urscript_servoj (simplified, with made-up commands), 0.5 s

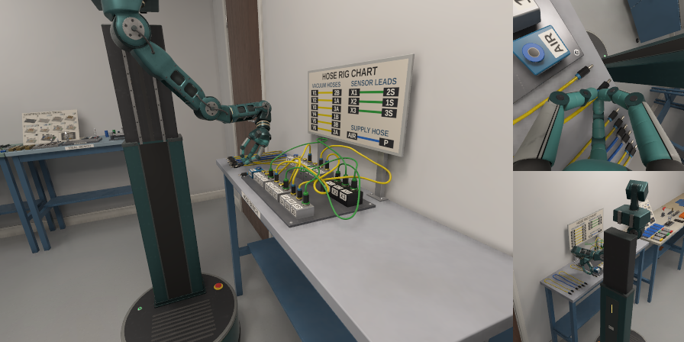R joints -105 36 55 -32 -111 -124, 17 364 935, 0 -61 -79, -86 -40 30, 3, tips 0 -11 151, 6 4 149, -10 6 151. Torso joints 789. Base. Camera 1078 65 1230, -91 30 -30, 33 94 -6
servoj([-1.8275, 0.6305, 0.9661, -0.5505, -1.9424, -2.1576])
rq_move(250)
set_thumb([0.000, -0.011, 0.151])
set_index([0.006, 0.004, 0.149])
set_middle([-0.010, 0.006, 0.151])
set_torso([0.789])
set_base([0.000, 0.000, 0.0000])

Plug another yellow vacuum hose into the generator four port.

servoj([-1.8281, 0.6201, 1.0316, -0.5648, -1.9757, -2.1905])
rq_move(255)
set_thumb([0.000, -0.008, 0.150])
set_index([0.005, 0.003, 0.148])
set_middle([-0.005, 0.003, 0.148])
set_base([0.000, 0.000, 0.0001])
